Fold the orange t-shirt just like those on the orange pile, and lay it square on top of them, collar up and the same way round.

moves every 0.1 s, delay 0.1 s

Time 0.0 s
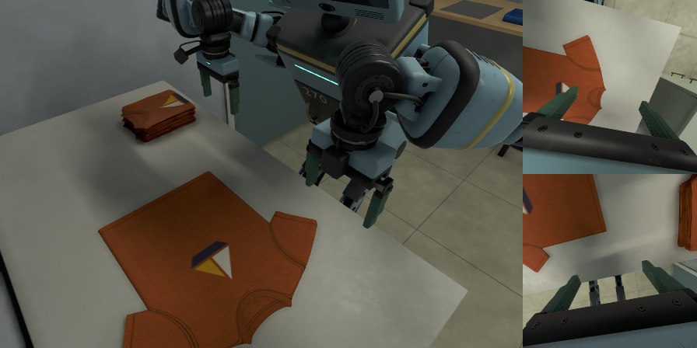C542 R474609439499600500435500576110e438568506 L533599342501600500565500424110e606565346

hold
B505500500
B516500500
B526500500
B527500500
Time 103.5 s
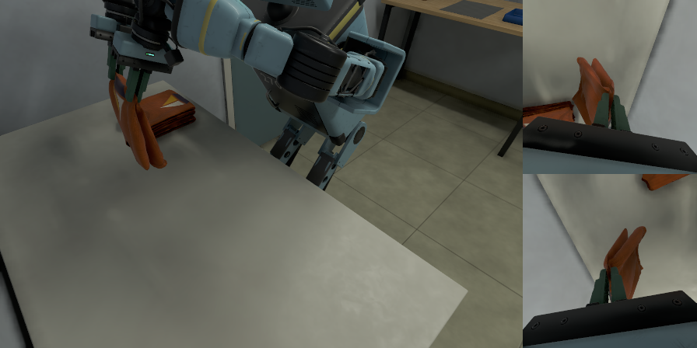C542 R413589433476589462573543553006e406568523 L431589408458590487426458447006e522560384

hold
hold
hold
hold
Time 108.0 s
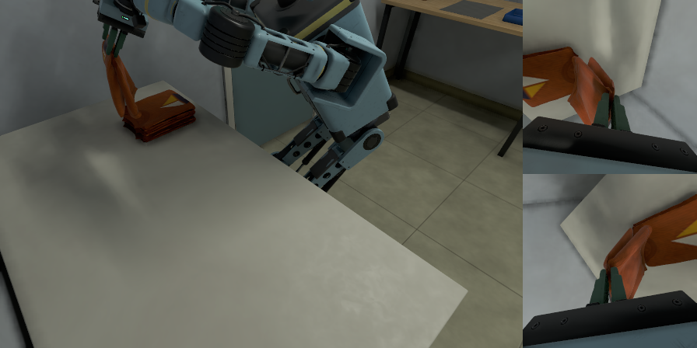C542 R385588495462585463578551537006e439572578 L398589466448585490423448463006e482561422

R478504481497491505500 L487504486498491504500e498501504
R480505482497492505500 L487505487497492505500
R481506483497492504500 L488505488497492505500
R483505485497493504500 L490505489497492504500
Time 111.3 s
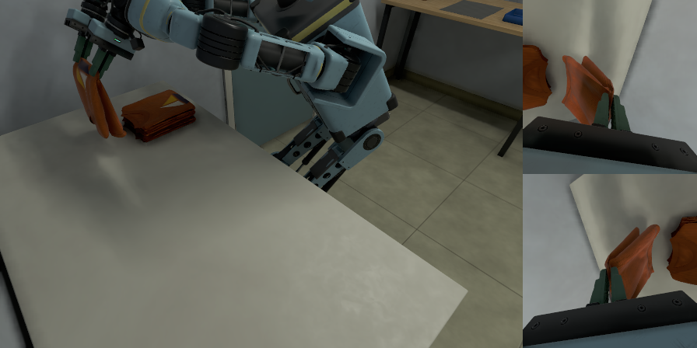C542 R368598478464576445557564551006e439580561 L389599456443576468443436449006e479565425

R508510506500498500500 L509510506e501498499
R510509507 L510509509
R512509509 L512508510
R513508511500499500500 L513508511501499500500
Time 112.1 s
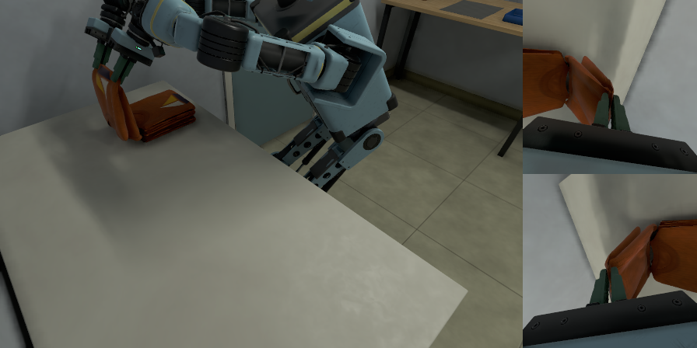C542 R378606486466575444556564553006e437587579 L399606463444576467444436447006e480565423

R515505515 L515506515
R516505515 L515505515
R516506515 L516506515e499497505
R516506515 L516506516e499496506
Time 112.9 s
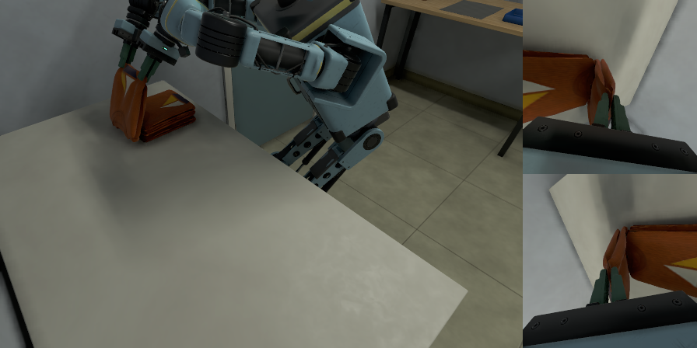C542 R391611499465575444556564552006e439591598 L413612476444576466444435448006e479564427

R515511514 L515510515
R515512513499499501500 L515512514499500501500
R514513513 L514513514
R513513514499500501500 L513513513499500501500
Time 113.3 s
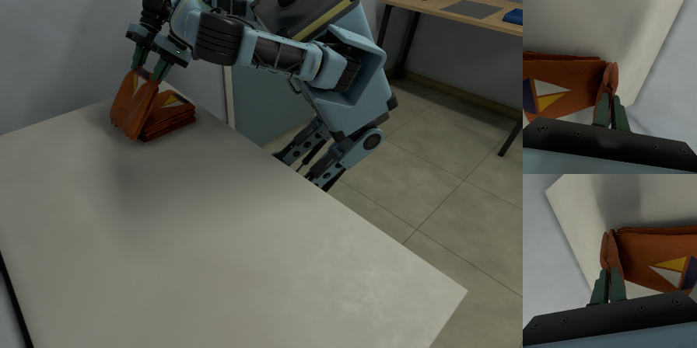C542 R398616505464574443554566552006e442594608 L420617483443574465445434449006e477565430

R512513513e508504519 L513514512
R512514511499500501500 L512515512499500501500
R512514510 L511514511
R511515510 L511514510499500501500
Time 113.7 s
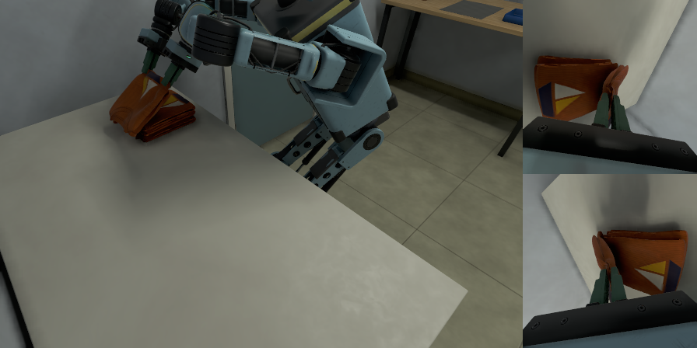C542 R403622510463572442554568550006e445597615 L425623488442573464446432449006e475567434

R509514509499500501500 L510515509
R509514508 L509515509499500501500e496504511
R508514508 L508513508e497502510
R507513507 L507513507
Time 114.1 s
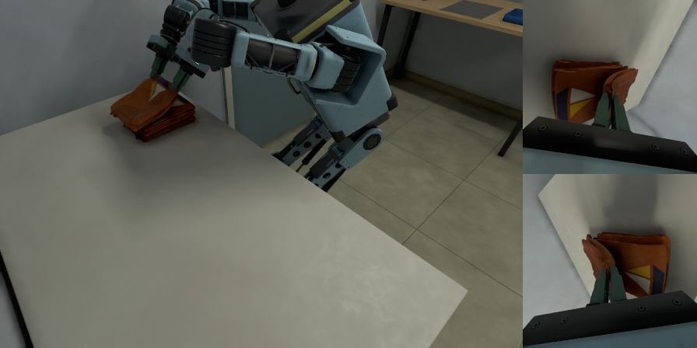C542 R408629514462571441553569549006e448600621 L430629492441572463447431450006e473570439

R507513506499499501500 L506513506
R506512506 L506513505499500501500
R505511506 L506512505
R505510504 L505510505
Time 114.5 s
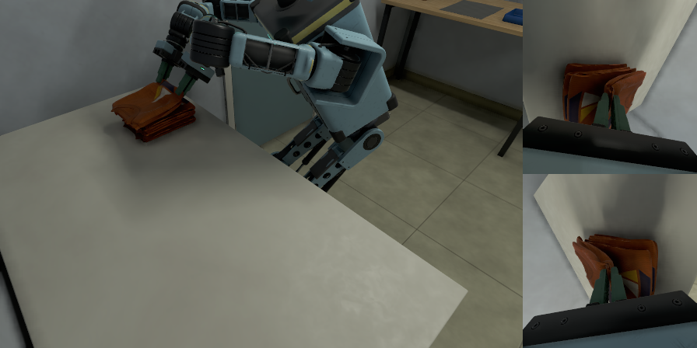C542 R411634517462570440552570549006e451603625 L432635494440571463448430451006e471572442

R505510504 L504509505
R504509504500500501500 L504509504
R503508503 L503508503
R503506502 L503506502
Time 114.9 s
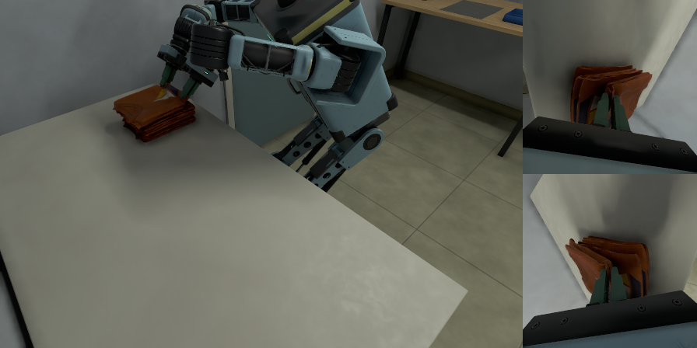C542 R413638519462570440552570549006e453605627 L434639497440570463448430451006e470575445

R502504501 L502503501
hold
hold
hold
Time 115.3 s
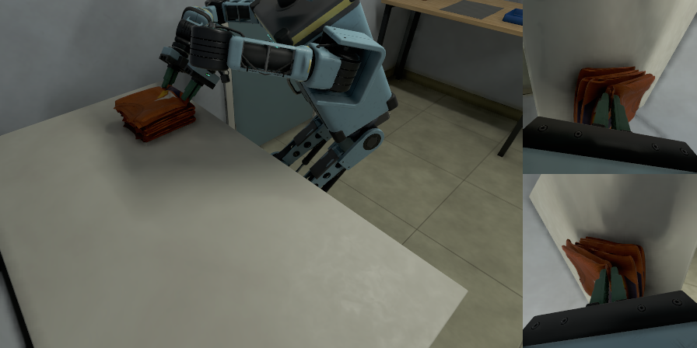C542 R413640520461570440551570549006e453606627 L435640497440570463448430451006e470576445

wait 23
R501502501 L501502501
R502504502 L502504502
R503505503 L503505503
R504504503 L504505503
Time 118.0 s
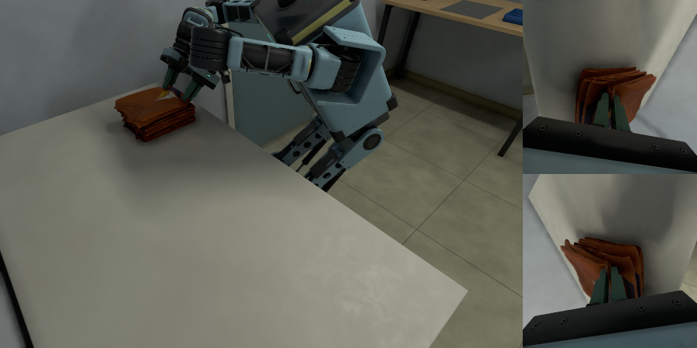C542 R414641520461570440551570549007e454606628 L436641498440570463448430451007e470576446

R504504503 L504504503
R503503503 L503503503
R502503502 L501502502500499500500
hold
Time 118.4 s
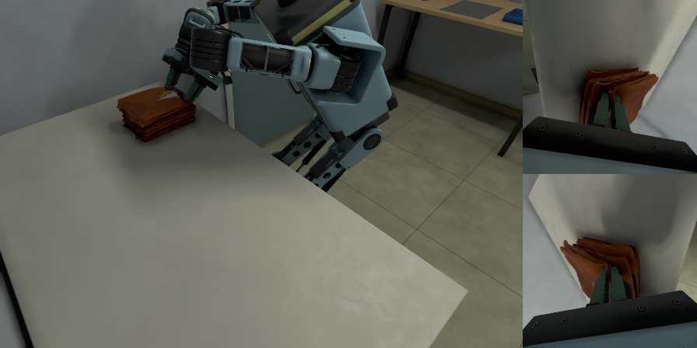C542 R415642521461570440551571549007e455607629 L437643499439570462448429452007e469577447

L500501500500500500500
hold
L500501500
R501501501500500499515 L500500500500500500515
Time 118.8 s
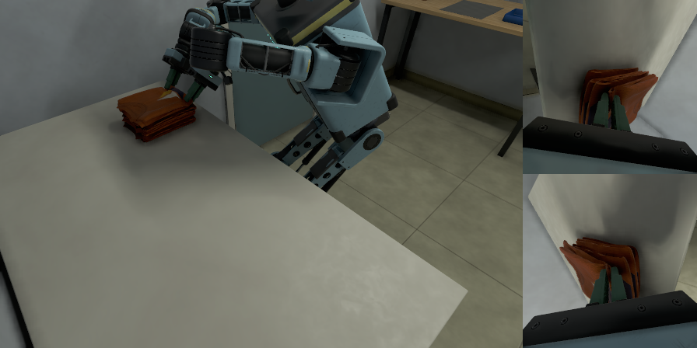C542 R415642521461570440551571549007e455607629 L437643499439570462449429452007e469577448

R501500501
R502500502501500499514 L502500502501500499509
R503501502 L502500503502500498500
R504501504502500498500 L504500505502500498500
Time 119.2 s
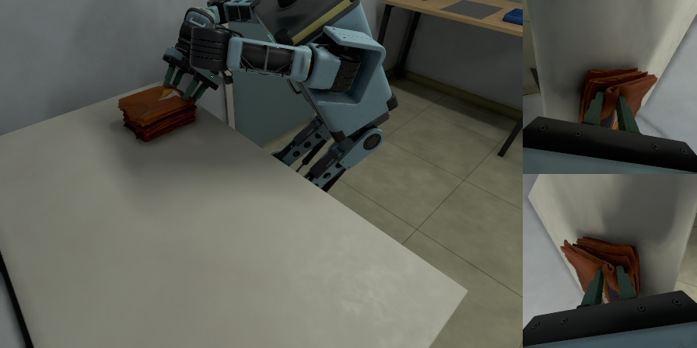C542 R416642521461570440551571549024e455606630 L438642499440570462449429451025e469577448

R507501507503500497500 L506499507503500497500
R509501509504500496500e502492505 L509499508504500496500
R511500510505500495500 L510499509504500496500
R511499510505500494503 L510498510505500495503e500499499
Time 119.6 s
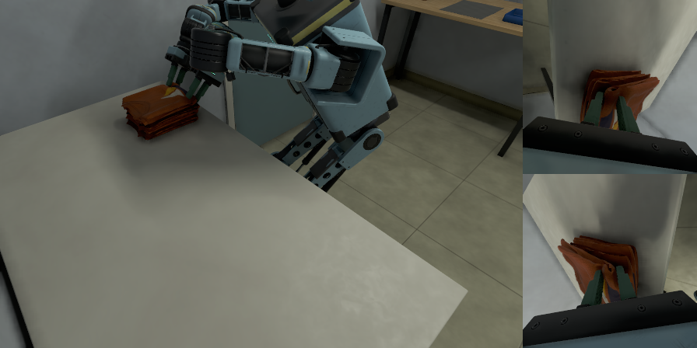C542 R419642525464574443554566552025e456605631 L441642502443575466445434448025e469578448

R510496510506500493500 L510495510506500494500e501498497
R509491509506500493506 L509491509506500493505e501498494
R509485507507500493500 L509486507506500493500e502496494
R506477505506500494506 L506478505507500494506
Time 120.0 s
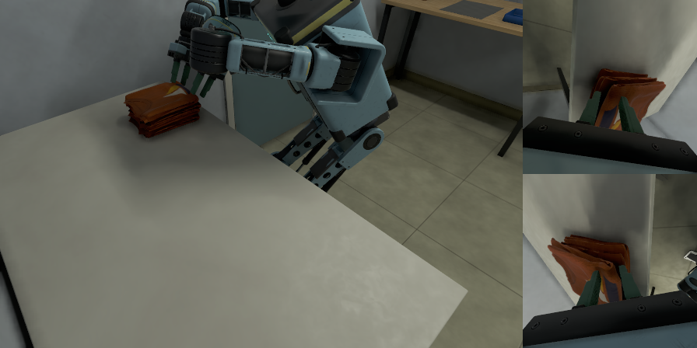C542 R423639529472582450560556557033e456601631 L445639506450582472439444443033e469578447

R506475503506500493500 L506475503507500493500
R504470500507500493507 L504470501506500493507
R503468498507500493500 L503468498506500493500
R503467496506500494506 L502468496506500494506
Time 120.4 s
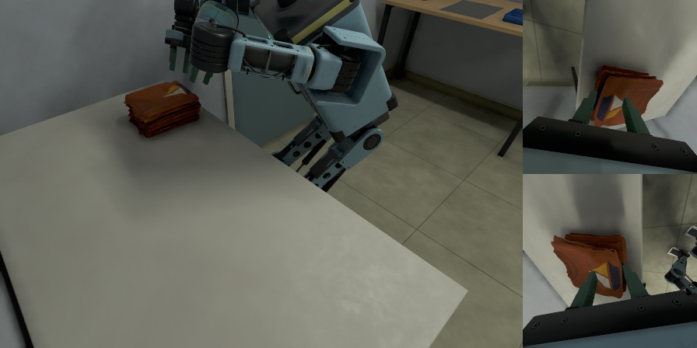C542 R426627530481589458566543562046e452595628 L447627507459589481434456438046e471574442

R503469494505500494500e490480483 L503469495505500494500
R502475494505500495500e491481483 L502474494504500495500
R500481495504500496500 L501481495504500496500
R500489497503500497500 L500489497503500497500
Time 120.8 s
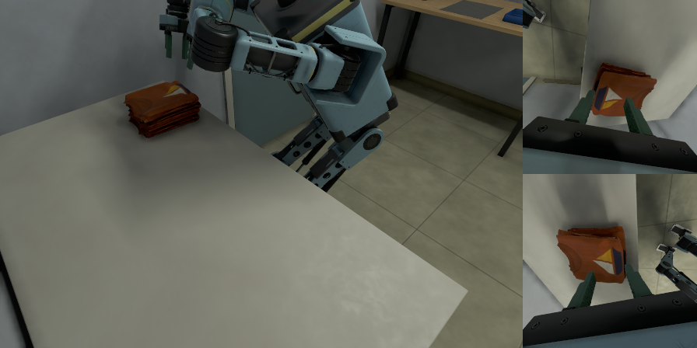C542 R427615527488593465569533565052e448586620 L448615505467593487431467436052e473570436

R500495499
R500499500500500500503 L500499500500500500503
hold
hold
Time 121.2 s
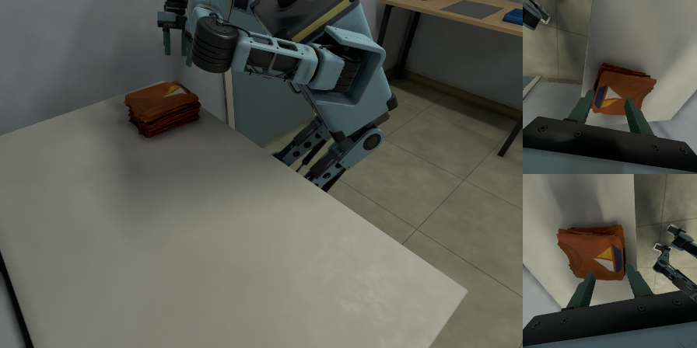C542 R427613527490594467569531565055e447584617 L448613505468594489430469435055e474569434

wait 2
R500497500500501500504 L501497498500500500504
R501494500501501499512 L503494495501501499512
R502490499501502498500 L505490493502502499500
R503488498502502498509 L506489492502502498509
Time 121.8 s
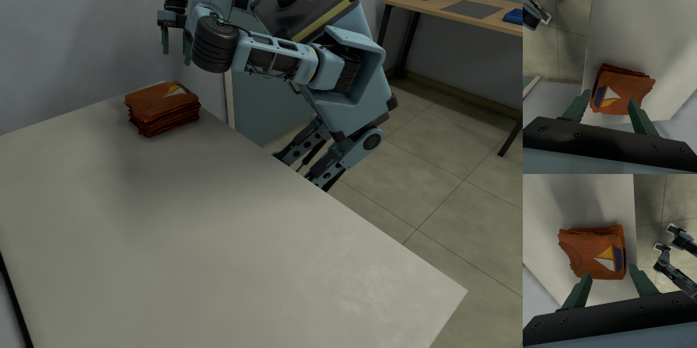C542 R427612527490594467570530565067e447584617 L449612504469594490430470435067e475569433

R505486498502503498500 L506486491502503498500
R505485497502504498511 L506485490502504497511e507493488
R506485496502504498500 L506485488502504497500e509492484
R507485495502504497510 L506486487502504498510e510491484
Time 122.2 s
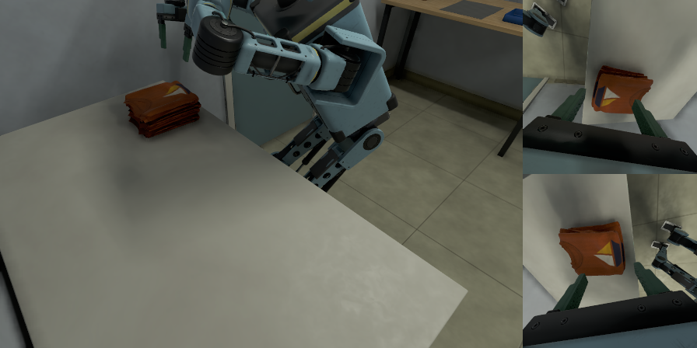C542 R429606526492595470574526562088e446580614 L452606500471596494426474438088e477567428

R508486495502504497500 L507486486502505498500e510493485
R508487495502505497508 L507486486502505497508e509497484
R508489495502505498500 L506489486502504497500e508500485
R507490495502504498504 L505491487501504498504
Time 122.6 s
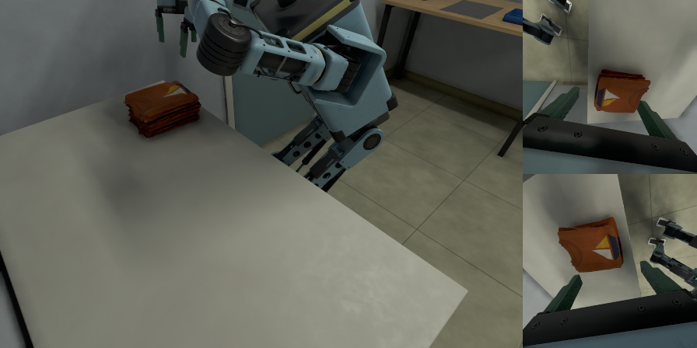C542 R432600524494596474579521558106e445575610 L455600494475597499421479442106e481565421

R505493497502503498500 L505492490501504498500
R504495498501502498500 L504494492
R502497499500502499500 L503497495500501499500
hold
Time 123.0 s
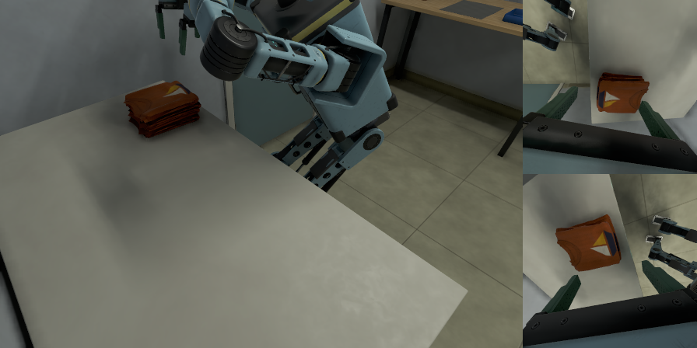C542 R434596522495597476582517554110e444572607 L457596489477597502418482446110e484565416

hold
hold
hold
hold
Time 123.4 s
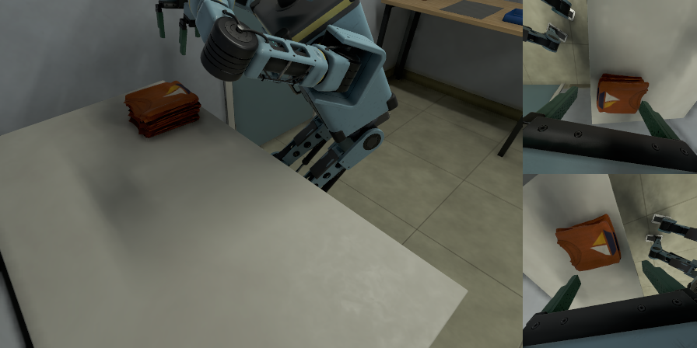C542 R435596522495597476583517553110e444572607 L457596489478597502417482446110e484565416

hold
hold
hold
hold
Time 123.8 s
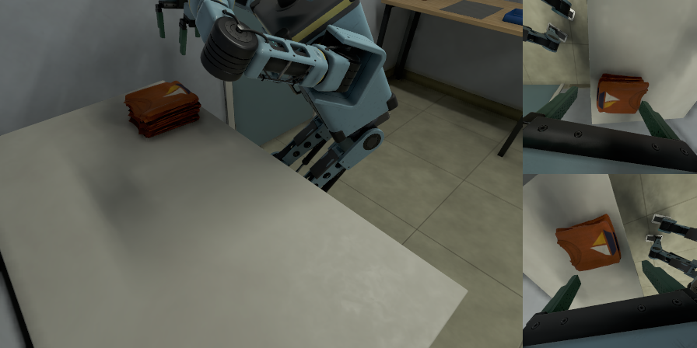C542 R435596522495597476583517553110e444572607 L457596489478597502418482446110e484565416

done
